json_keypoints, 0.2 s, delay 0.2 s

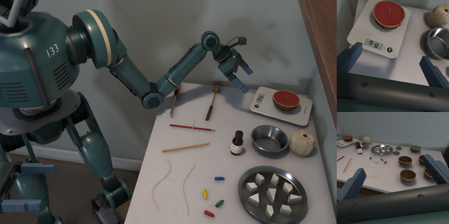R 418 -102 255, 51 85 -12, 84 -47 27, 110. L 292 682 134, 58 45 -68, 61 -79 0, 110. Camera 917 -108 849, -61 42 -67, 57 82 0
{"right": {"points": [357.5, -204.8, 269.4, 363.5, -72.1, 238.2, 473.3, -132.6, 272.6]}, "left": {"points": [222.4, 628.4, 215.2, 331.7, 630.6, 133.5, 252.6, 733.7, 133.9]}}

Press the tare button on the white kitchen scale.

{"done": true}
